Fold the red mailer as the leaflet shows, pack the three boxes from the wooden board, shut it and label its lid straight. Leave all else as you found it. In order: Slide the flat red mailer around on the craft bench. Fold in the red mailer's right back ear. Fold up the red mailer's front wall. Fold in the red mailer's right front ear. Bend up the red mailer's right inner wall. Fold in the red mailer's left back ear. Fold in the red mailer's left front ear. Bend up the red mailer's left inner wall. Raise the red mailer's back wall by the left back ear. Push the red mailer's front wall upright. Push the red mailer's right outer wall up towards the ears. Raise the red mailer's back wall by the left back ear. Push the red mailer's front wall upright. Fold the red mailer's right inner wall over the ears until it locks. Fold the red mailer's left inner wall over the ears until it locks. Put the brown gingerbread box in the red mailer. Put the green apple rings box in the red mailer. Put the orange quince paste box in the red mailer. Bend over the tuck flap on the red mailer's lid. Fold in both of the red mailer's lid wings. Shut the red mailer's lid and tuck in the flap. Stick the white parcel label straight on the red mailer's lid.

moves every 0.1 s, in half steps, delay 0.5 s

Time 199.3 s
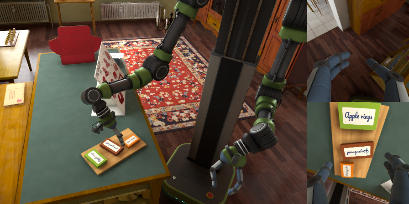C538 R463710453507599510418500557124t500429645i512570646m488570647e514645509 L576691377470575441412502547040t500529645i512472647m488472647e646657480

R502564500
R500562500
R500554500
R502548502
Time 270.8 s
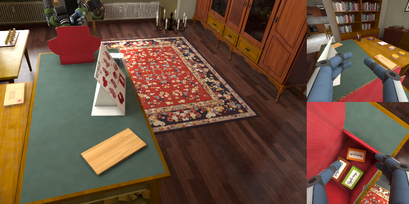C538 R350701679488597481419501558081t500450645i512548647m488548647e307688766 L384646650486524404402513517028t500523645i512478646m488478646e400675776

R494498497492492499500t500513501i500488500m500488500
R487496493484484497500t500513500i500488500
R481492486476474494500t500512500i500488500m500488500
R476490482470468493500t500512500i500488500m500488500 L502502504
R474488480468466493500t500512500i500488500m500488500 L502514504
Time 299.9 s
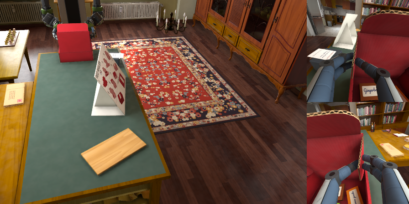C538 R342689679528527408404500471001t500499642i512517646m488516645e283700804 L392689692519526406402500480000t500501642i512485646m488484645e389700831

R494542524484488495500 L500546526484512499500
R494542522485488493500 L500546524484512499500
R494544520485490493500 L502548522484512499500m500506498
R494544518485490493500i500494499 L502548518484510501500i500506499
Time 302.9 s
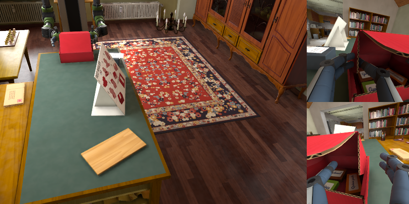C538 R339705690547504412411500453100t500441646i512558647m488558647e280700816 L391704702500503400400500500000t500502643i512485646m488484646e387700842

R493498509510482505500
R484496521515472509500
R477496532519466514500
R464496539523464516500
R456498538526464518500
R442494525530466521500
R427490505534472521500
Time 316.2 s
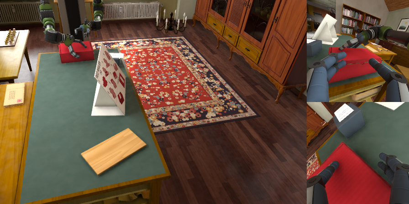C538 R379713676572569497468530410096t500444646i512558647m488557647e306673743 L371699728487503401401493512053t500535645i512465646m488465646e381696866

Rt500510502 L575512489484520456500
Rt500513502 L575510489484522456500
Rt500515503 L574510487484522454500
R502524504489500505500t500516503 L574510487486522455500
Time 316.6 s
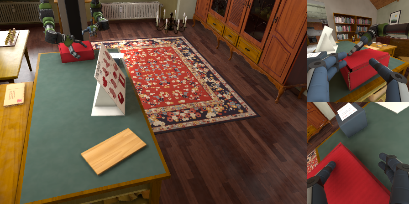C538 R379713676574568499473527407104t500436645i512558647m488558647e307671741 L383700727476499403404518523053t500535645i512465646m488466646e380699855

Rt500517503 L574510487484522454500
R502524504t500518503 L574508487484522456500
Rt500519503 L573508489484522456500
Rt500520503 L573508489484522454500
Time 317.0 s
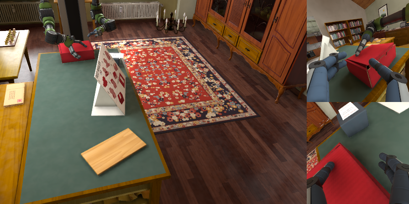C538 R379714676573568500475527407106t500434644i512558647m488558647e307670741 L394701725465497406415543530053t500535645i512465646m488466646e385700843

Rt500521503 L573508489486520455500
Rt500522503 L574508487486522455500
Rt500523503 L574508487486522455500
Rt500524503 L574508487486522455500
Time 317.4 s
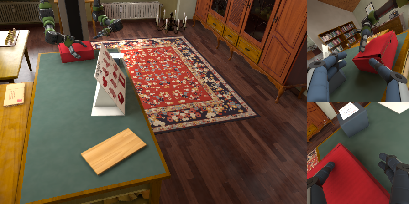C538 R379714676574568500475527407105t500435644i512558647m488558647e307671741 L405702723453498412432565535053t500535645i512465646m488466646e393700833

Rt500524503 L575506489486522455500
Rt500525503 L573504489486522457500
Rt500525503 L575504491486522457500
Rt500526503 L575502491486522457500
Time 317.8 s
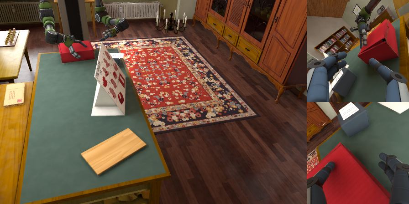C538 R379714676574567500475527407104t500436644i512558647m488558647e307671741 L415703722444504418454582535053t500535645i512465646m488466646e402698824

Rt500526503 L575502493486524455500
Rt500527503 L575500493488524455500
L571498494490524457500
Rt500526502 L567498496492522461500
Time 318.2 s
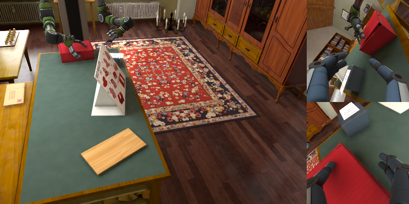C538 R379713676574567500475528407104t500437644i512558647m488558647e307671741 L425704720436511424476592532053t500535645i512465646m488466646e408696819

L548498498493516471500
Rt500526502 L530500499
hold
hold
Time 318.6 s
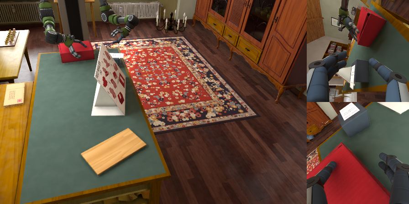C538 R379713676574567501476528407101t500440645i512558647m488558647e307670741 L436704720431521431503596526053t500535645i512465646m488466646e416692813

Rt500526502
hold
hold
hold
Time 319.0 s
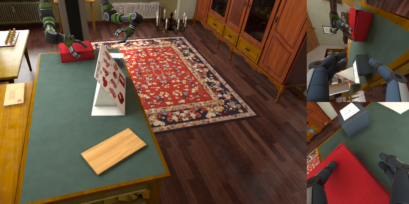C538 R379713676574567501476528407101t500440645i512558647m488558647e307671741 L444703719429530437522595520053t500535645i512465646m488466646e421688809

Rt500527502 L502506496
L503508494
Rt500527501
hold
Rt500526501
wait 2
R502510498t500515500i500493500m500494499
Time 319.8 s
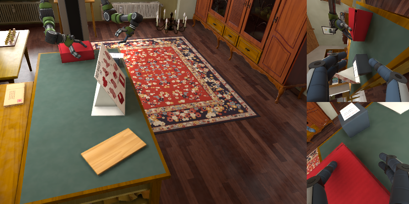C538 R379713677574567501476528407100t500441646i512558647m488558647e307671741 L445703719429531437523595520053t500535645i512465646m488466646e422688809

R502488496t500514500i500488500m500490500
R501460490t500512500i500488500m500489500 L500508496
R501434490t500513500i500488500m500488500 L496510498
R494420497495508506500t500512500i500488500m500489500 L484518499
R483426510503516506500t500512500i500488500m500489500 L470526497
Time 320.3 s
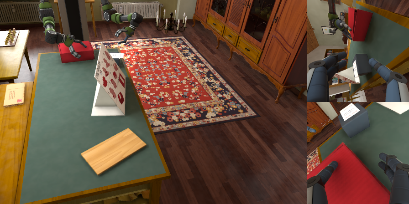C538 R379713676574567501476528407098t500442646i512558647m488557647e307671741 L445703719429531437523595520053t500535645i512465646m488466646e422688809

R471450528511528507500t500512500i500488500m500488500 L445542489
R462472541517536508500t500512500i500488500m500488500 L418552478
R457486552519542510500t500512500i500488500m500488500 L390552468
R455492558521544510500t500505500i500495500m500489500 L371540458
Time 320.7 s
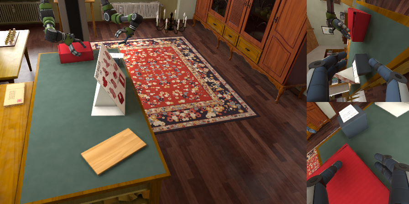C538 R379709675572569498474525407074t500455646i512545647m488546647e307671742 L445704718429531437523595521053t500535645i512465646m488466646e421688809

R452492560523546510500t500504500i500494500m500494500 L362526453
R452494560523546510500i500498500m500499500 L358516449
R453494558523546510500t500506499i500495499m500498499 L356510447
R455494558523544510500t500502499i500498499m500497499 L354506447
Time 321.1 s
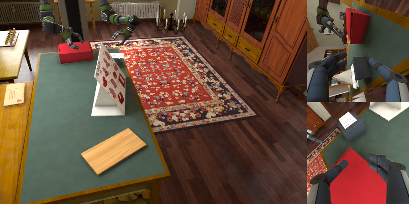C538 R375699677569572493462527411046t500469646i512532647m488533647e304677747 L437709716429531437523595520053t500535645i512465646m488466646e417691810

R455494556523544510500t500501500i500499500m500498500 L354504447
R457494556523544508500t500498500 L360502449
R459496552521542508500 L397502462
R464496547519538508500 L446500481
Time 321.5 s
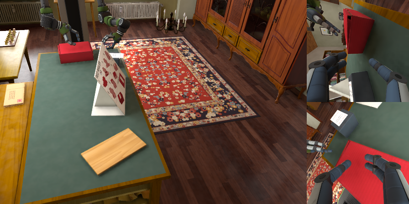C538 R367697686561578485438535429030t500476646i512524647m488524647e298689763 L414714708429531437523595521053t500535645i512465646m488466646e405695812

R475498534514526505500 L508494505
L556488521
L597482535
R500502504 L621480543
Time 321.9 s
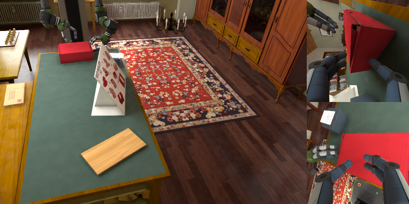C538 R360697694554582481423538448027t500478645i512522646m488522647e295693771 L394714700429531437523595521053t500535645i512465646m488466646e399695812

L634478548
L640478551
R502500502 L640478551
L640478551
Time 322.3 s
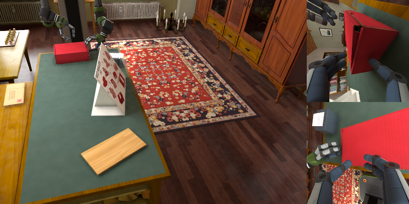C538 R355696700548585480415540466028t500477645i512522647m488522647e292696778 L391713699429531437523595520053t500535645i512465646m488466646e399695812

L640478551
L638478551
L628480546
L613484540
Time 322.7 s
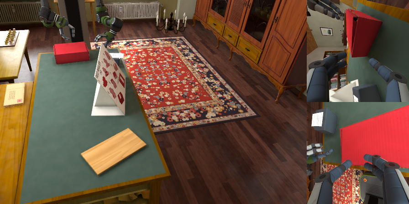C538 R355696700548585480415540466028t500477645i512522647m488522647e292696778 L409710705429531437523595520053t500535645i512465646m488466646e404694811

L578490529
hold
hold
hold
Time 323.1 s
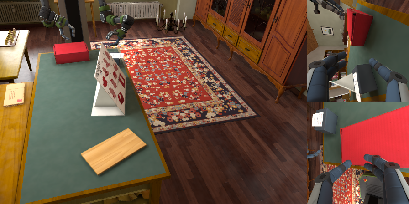C538 R355696700548585480415540466028t500477645i512522647m488522647e292696778 L433706714429531437523595520053t500535645i512465646m488466646e416690809

hold
hold
hold
hold
